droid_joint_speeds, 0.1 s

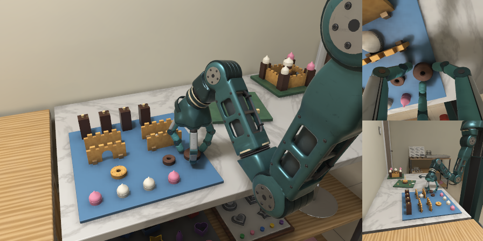R joints 8 8 127 21 -99 157, 433 -8 27, 0 0 -100, -91 -42 0, 49, tips 0 -34 152, 28 16 152, -28 16 152. Torso joints 550. Base. Camera -66 398 514, 69 -51 -52, -60 -80 0

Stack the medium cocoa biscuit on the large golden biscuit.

[0.00, -0.01, -0.01, 0.00, 0.02, -0.01, 0.63, 0.000, 0.000, 0.000, 0.000, 0.000, 0.000, 0.000, 0.000, 0.000, 0.000, 0.000, 0.000, 0.00]
